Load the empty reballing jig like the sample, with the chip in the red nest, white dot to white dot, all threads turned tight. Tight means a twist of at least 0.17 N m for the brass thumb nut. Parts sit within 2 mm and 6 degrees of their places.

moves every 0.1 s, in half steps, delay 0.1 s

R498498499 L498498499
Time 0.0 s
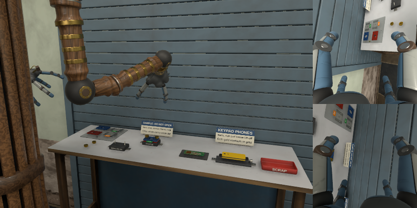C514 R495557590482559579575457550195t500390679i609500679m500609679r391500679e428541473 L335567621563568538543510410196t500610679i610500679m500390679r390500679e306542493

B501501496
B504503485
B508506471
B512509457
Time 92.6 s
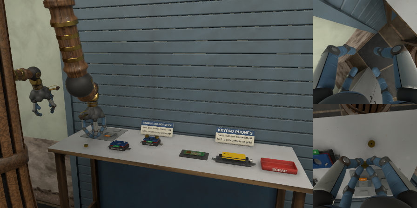C514 R410627591500600505457495590018t500482679i519500678m500519679r481500679e422539486 L315603642495589545594519473080t500550679i550500679m500451679r450500678e280528515

R550470455505466497500t500512493m500481489r519501489
R556480455501466496500
R557486453498466496500
R557492453495468496500
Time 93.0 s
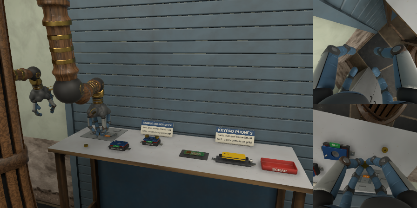C514 R421622582500600507435494576018t500482678i519500678m500519679r481500679e415541473 L315603642495589545594519473080t500550679i550500679m500451679r450500678e280528515

R558498452494468495500
R556502455492468497500
R550504458493470499500
R542504466493476499500
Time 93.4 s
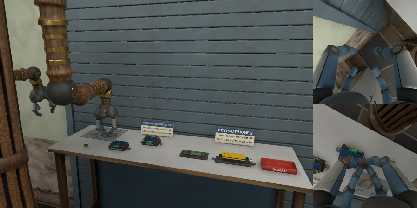C514 R433622572500600503419498558018t500482678i519500678m500519679r481500679e412541469 L315603642495589545594519473080t500550679i550500679m500451679r450500678e280528515

R534504473496482499500
R519502482498468499500
R507500491498436499500
R500498497498414499500
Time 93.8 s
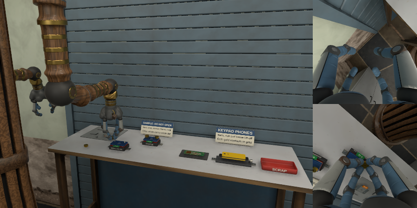C514 R438623569500600500405500531018t500482678i519500678m500519679r481500679e412541468 L315603642495589545594519473080t500550679i550500679m500451679r450500678e280528515

R500498497500408500500
R500500497500406500500t500512494i483500490m500481490r518501490
R500500497500406500500
R500498497500406500500
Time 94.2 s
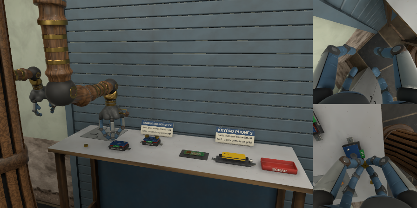C514 R438623569500600500405500469018t500482679i519500678m500519679r481500679e412541468 L315603642495589545594519473080t500550679i550500679m500451679r450500678e280528515

R501498498501408498500
R501498498501416498500
R500498497500450500500
hold
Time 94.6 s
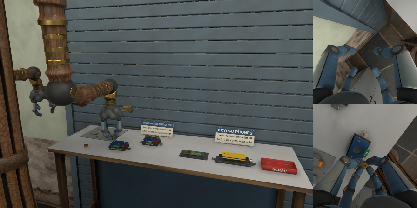C514 R438623569500600500445500417018t500482679i519500678m500519679r481500679e412541468 L315603642495589545594519473080t500550679i550500679m500451679r450500678e280528515

hold
R504500498
R516500505
R533502513
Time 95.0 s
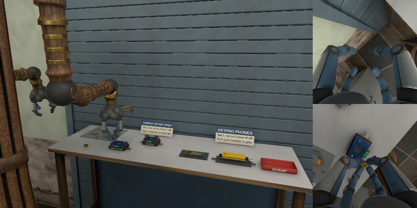C514 R439623569500600500445500417018t500482679i519500678m500519679r481500679e413541468 L315603642495589545594519473080t500550679i550500679m500451679r450500678e280528515

R548506523
R556510526502498501500
R553510524
R542512518
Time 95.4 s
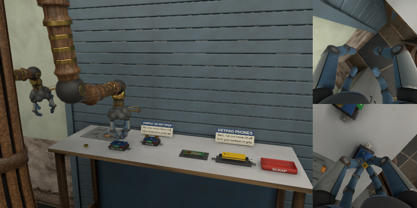C514 R451626575499600500446500416018t500482679i519500678m500519679r481500679e421541476 L315603643495589545594519473080t500550679i550500679m500451679r450500678e280528515

R524514509
R509514502
R501508498
R500504497
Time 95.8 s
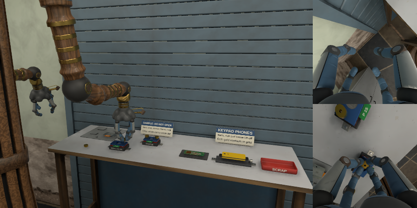C514 R454629577499600500446500416018t500482679i519500678m500519679r481500679e423540479 L315603642495589545594519473080t500550679i550500679m500451679r450500678e280528515

R500506497
R501508498
R501508498
R501506498
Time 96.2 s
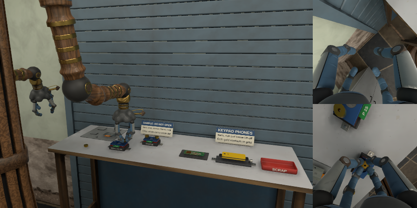C514 R454631577500600500445500416018t500482679i519500678m500519679r481500679e423540479 L315603642495589545594519473080t500550679i550500679m500451679r450500678e280528515

R500504497
hold
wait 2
Rt500514492i480499488m500477487r521501488
Rm500477486r522501487
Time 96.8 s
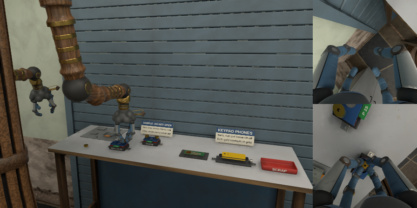C514 R454631577500600500445500416017t500482679i519500678m500519679r482500679e423540479 L315603642495589545594519473080t500550679i550500679m500451679r450500678e280528515

Rm500476486
Rm500477486
Ri479499488
Re492500507
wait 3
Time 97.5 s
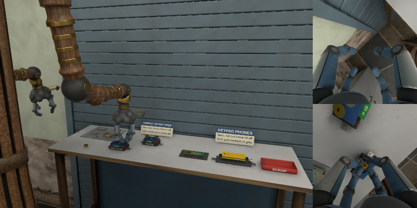C514 R454631577500600500445500416017t500482679i519500678m500519679r482500679e422540479 L315603642495589545594519473080t500550679i550500679m500451679r450500678e280528515

Re493500505
hold
hold
Re493500505
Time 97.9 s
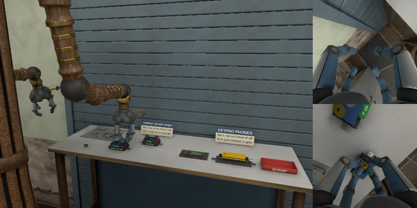C514 R454631577499600500446500416017t500482679i519500678m500519679r482500679e421540480 L315603642495589545594519473080t500550679i550500679m500451679r450500678e280528515

hold
hold
Re493500505
hold
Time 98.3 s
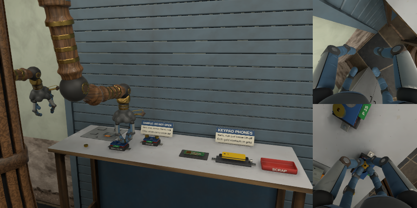C514 R454631577499600500445500416017t500482679i518500678m500519679r482500679e420540480 L315603642495589545594519473080t500550679i550500679m500451679r450500678e280528515

hold
hold
Re491500505
hold
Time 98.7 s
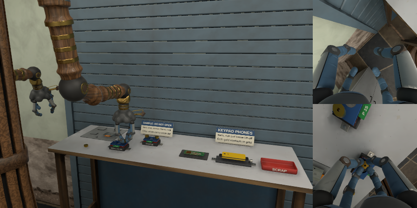C514 R454631577499600500445500416017t500482679i518500678m500519679r482500679e419540481 L315603642495589545594519473080t500550679i550500679m500451679r450500678e280528515

hold
hold
Re489500507
hold
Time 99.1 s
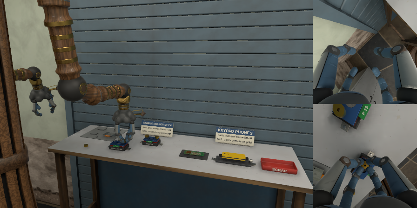C514 R454631577499600500445500416017t500482679i518500678m500519679r482500679e418540481 L315603642495589545594519473080t500550679i550500679m500451679r450500678e280528515

hold
hold
Re489498507
hold
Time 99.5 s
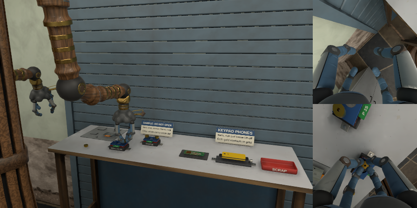C514 R454631577499600500445500416017t500482679i518500678m500519679r482500679e416540482 L315603642495589545594519473080t500550679i550500679m500451679r450500678e280528515

hold
Re489500507
hold
Re488500509
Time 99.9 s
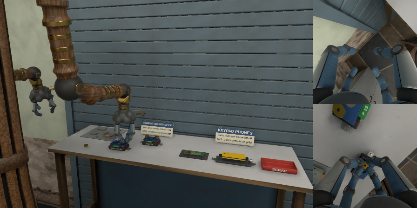C514 R454631577500600500446500416017t500482679i519500678m500519679r482500679e414540482 L315603642495589545594519473080t500550679i550500679m500451679r450500678e280528515

hold
hold
hold
R500504497500526500500
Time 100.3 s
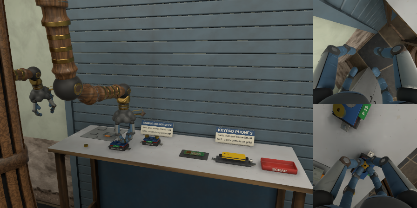C514 R454631577500600500445500416017t500482679i519500678m500519679r482500679e413540483 L315603642495589545594519473080t500550679i550500679m500451679r450500678e280528515

R500504497500564500500
R500504497500588500500
R500504497500596500500t499515492m498477487r521500488
R500504497500596500500e489498507
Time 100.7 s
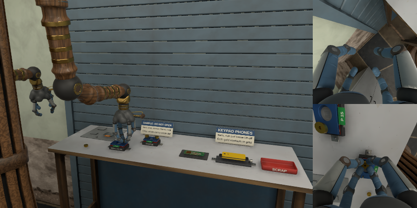C514 R454631576500600501408500461017t500482679i519500678m501519679r482500679e413540483 L315603642495589545594519473080t500550679i550500679m500451679r450500678e280528515

R500504497500596500500
R498504499500596500500
R498504499500596500500
R500502500500596500500
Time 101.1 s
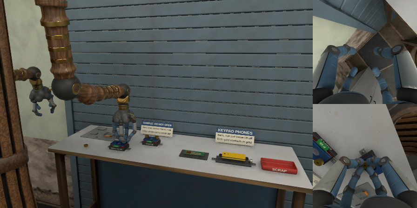C514 R454631576500600500405500533017t500482679i519499678m500519679r482500679e412539483 L315603642495589545594519473080t500550679i550500679m500451679r450500678e280528515

R500502500500594500500
R500504500500594500500e487498510
R500504500502596501500
R500502500502596501500
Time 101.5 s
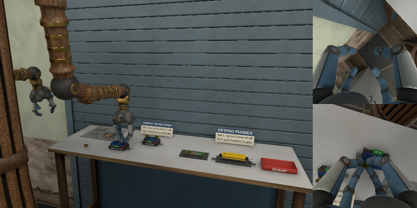C514 R454631576501600500443500582017t500482679i519499678m500518679r482500679e410539484 L315603642495589545594519473080t500550679i550500679m500451679r450500678e280528515

R500502500500596500500e483498512
R500504500500598500500t499516491i479501487m498478487
R500502500500600500500e479496514
R501502498502600501500
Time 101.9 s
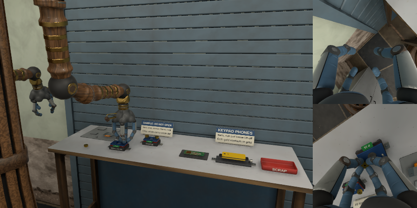C514 R454631576500600499523500597017t500482679i518499678m500518679r482499679e406539487 L315603642495589545594519473080t500550679i550500679m500451679r450500678e280528515

R501502498501600498500e474492517
R501502498501602498500
R500502500500606500500e461488530
R501502498500606500500i480500488m500479487
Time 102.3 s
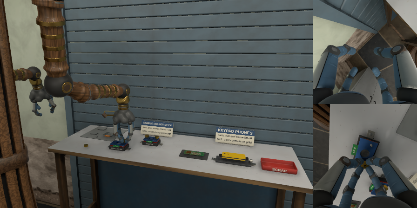C514 R454631576500600500579500561017t500482679i518500678m499518679r481499679e402538489 L315603642495589545594519473080t500550679i550500679m500451679r450500678e280528515

R501502498501606498500e451480540
R501502498501606498500
R501502498501604498500
R501502498500604500500
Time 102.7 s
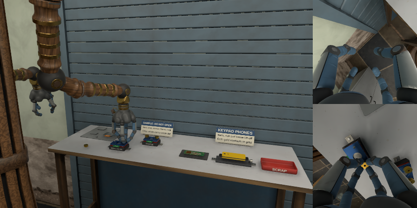C514 R454631576500600500597500476017t500482679i518500678m499519679r481499679e389532501 L315603642495589545594519473080t500550679i550500679m500451679r450500678e280528515

R501502498500606500500
R501502498501606498500
R501502498500606497500
R501502498498604499500t499515491i481498489m501478488
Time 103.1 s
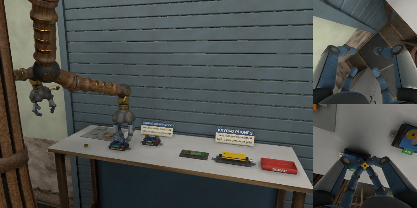C514 R454631577499600500558501419017t500482679i518501678m499519679r481500679e382526510 L315603642495589545594519473080t500550679i550500679m500451679r450500678e280528515

R501502498500604500500
R500502497500606500500
R500502497498592499500
R500502497498552499500
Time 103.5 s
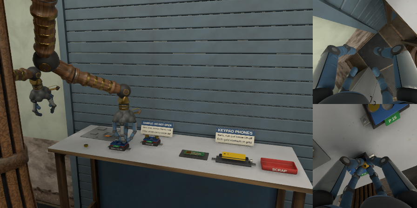C514 R454631577499600500476500403017t500483678i518500678m500519679r481500679e377513527 L315603642495589545594519473080t500550679i550500679m500451679r450500678e280528515

hold
hold
Rt499513492i482499489m500479488r520500488
R500502497500498500500t500506497i491500496m500490496r509500496
R498502496500492500500t500499500i500501500m500501500r499500500
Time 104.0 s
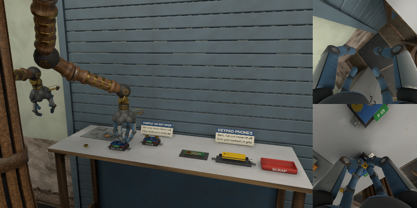C514 R454631577499600500470500405017t500482678i519500678m500519679r482500679e376513528 L315603642495589545594519473080t500550679i550500679m500451679r450500678e280528515

R498502496500480500500i501500500
R498502496500448500500t500499500i501500500m500502500r498501500
R499502494500416500500t500499500i501499500m500502500r498501500
R499500494500402500500t500497500i503499499m500504500r496500500
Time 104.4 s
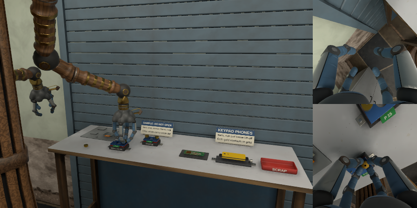C514 R454631576500600499499499400022t500480679i521501679m500522680r480500679e377518522 L315603643495589545594519473080t500550679i550500679m500451679r450500678e280528515

R501500496502400501500t500494499i506499499m500504499r495500499
R500500497502400501500t500494499i506499499r496500500
R500500497502400501500t500497500i503500500
R501500498502400501500
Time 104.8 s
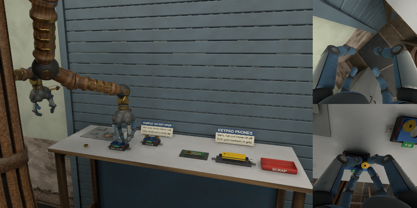C514 R454631576500600499569499428032t500474678i527500678m500525679r475500679e383527508 L315603642495589545594519473080t500550679i550500679m500451679r450500678e280528515

R502500497502400501500i499500501
R502498497502400501500
R501498498502400501500
R500500497500400503500
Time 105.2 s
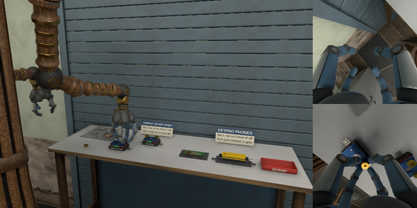C514 R454631576501600500600499498032t500474679i526500679m500526679r475500679e393534496 L315603642495589545594519473080t500550679i550500679m500451679r450500678e280528515

R501500496500402503500
R502500497502402501500
R501498498502400501500
R500498497502400501500e528508484
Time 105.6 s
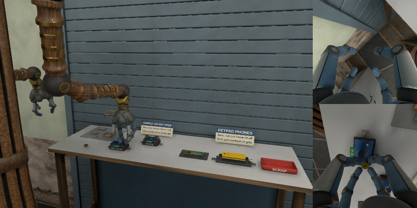C514 R454632576501600499573500568032t500474679i526500679m500526679r475500679e404538488 L315603642495589545594519473080t500550679i550500679m500451679r450500678e280528515

R500500497502400501500
R501500498500402500500
R502500497500404500500
R500498497502406501500
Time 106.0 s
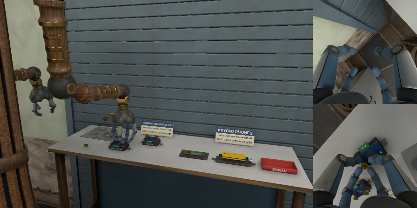C514 R454632576501600500505500600032t500474679i526500679m500526679r475500679e408539485 L315603642495589545594519473080t500550679i550500679m500451679r450500678e280528515

R500498497500406500500
R500498497500404500500e504500501
R500498497500404500500
R500498497500406500500
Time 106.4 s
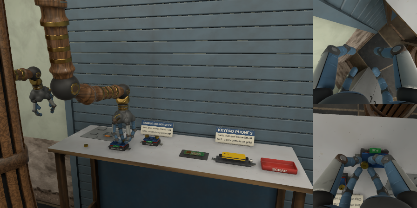C514 R454631576500600500437500577032t500474679i526500679m500526679r475500679e411539484 L315603642495589545594519473080t500550679i550500679m500451679r450500678e280528515

R502500497500406500500
R501500498500404500500
R500500497502404501500
R500498497502404501500
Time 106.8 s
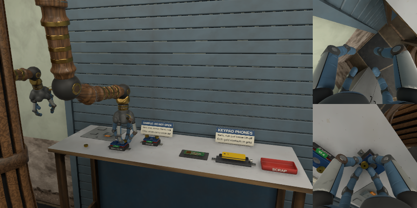C514 R454632576500600500401500515032t500474679i526500679m500526679r475500679e413540483 L315603642495589545594519473080t500550679i550500679m500451679r450500678e280528515

R500498497500406500500
R500498497500406500500e496500505
R501498498500404500500
R498498499500420500500
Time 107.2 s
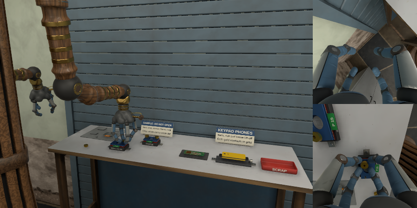C514 R454632576500600500417499444032t500474679i526500679m500526679r475500679e413540483 L315603642495589545594519473080t500550679i550500679m500451679r450500678e280528515

R501500496500458500500
hold
R501498498
hold
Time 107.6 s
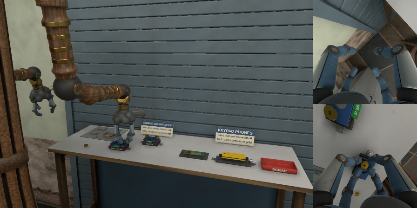C514 R454632576500600499436499423032t500474679i526500679m500526679r475500679e413540483 L315603642495589545594519473080t500550679i550500679m500451679r450500678e280528515

Rt500504500i495500500m500496500r505500500
Rt500505500
R500500497503504500500t500505500i494500500m500496500r506500500
R500500497503510500500t500505500i494500500m500495500r506500500
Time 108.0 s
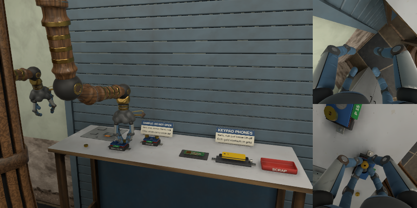C514 R454632576500600500434500424024t500478679i522500679m500522679r479500679e413540483 L315603642495589545594519473080t500550679i550500679m500451679r450500678e280528515

R500498497500524500500t500501500i494500500m500495500r506500500
R500498497500558500500i499500499m500495500r501500499
R500500497500584500500t500503499i496500498m500498499r504499498
R500500497500592500500t500509496i487501493m500491495r512499493
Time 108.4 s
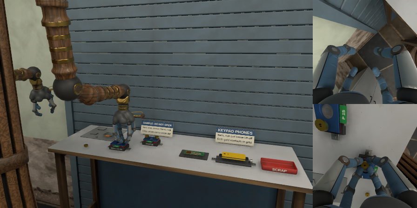C514 R454631576500600500410500456021t500479679i521499680m500519679r480501680e413540482 L315603642495589545594519473080t500550679i550500679m500451679r450500678e280528515

R500500497500594500500t500514493i480501489m499484490r520498489e489498507
R500500497500596500500t500517491i476501486m499479487r525498486
R500498497500594500500r524498486
R500498497500594500500
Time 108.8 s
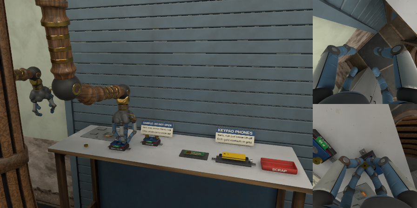C514 R454632576500600500402500519017t500481679i519499679m500518678r482501679e412540483 L315603642495589545594519473080t500550679i550500679m500451679r450500678e280528515

R500498497500594500500
R500498497502594501500t500515491e489498507
R498498496502594501500
R498498496500594500500
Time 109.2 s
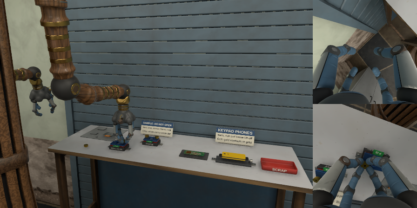C514 R454632576500600501447500585017t500481679i518500679m500518678r482501679e410539484 L315603642495589545594519473080t500550679i550500679m500451679r450500678e280528515

R500498497499594502500
R500498497499596502500e482498514
R498496496500596500500
R498496496500598500500e479496511
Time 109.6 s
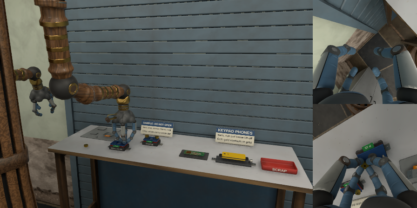C514 R454632576500600500517500599017t500482678i518500679m500518678r482501679e408539485 L315603642495589545594519473080t500550679i550500679m500451679r450500678e280528515

R500498497500602500500
R500498497500602500500e471492521
R500496497500602500500r524496486
R500496497500604500500e458486531
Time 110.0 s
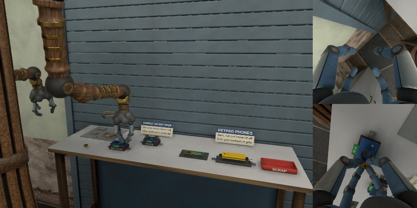C514 R454632576500600500582500557017t500482678i518500679m500518678r482501679e402538490 L315603642495589545594519473080t500550679i550500679m500451679r450500678e280528515

R500496497500604500500
R498496499500604500500
R498496499498604499500
R500496497498604499500e447468555
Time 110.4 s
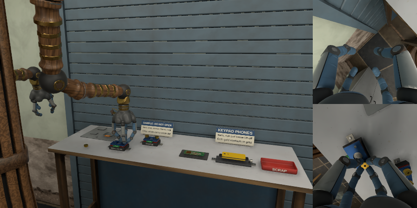C514 R454632576499600499598500481017t500482678i519500679m500518678r482501679e391533498 L315603642495589545594519473080t500550679i550500679m500451679r450500678e280528515

R500496497501604498500
R500496497501604498500
R498496499498604499500
R500496497498604499500
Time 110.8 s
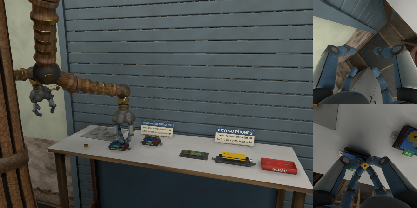C514 R454632576499600500562501422017t500482679i519500679m500518678r482501679e383528508 L315603642495589545594519473080t500550679i550500679m500451679r450500678e280528515

R500496497500604500500
R500496497500604500500i477501487m498480488
R500496497498602499500
R500496497498602499500
